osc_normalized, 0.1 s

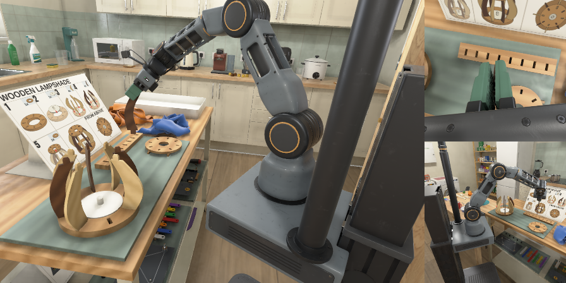R 643 43 242, 46 49 -74, 73 -68 1, 6. Base. Camera -100 600 466, 51 -76 -41, -81 -58 6

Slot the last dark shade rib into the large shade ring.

[-0.116, 0.078, 0.041, 0.007, 0.001, 0.113, 1.00, 0.000, 0.000, 0.000]
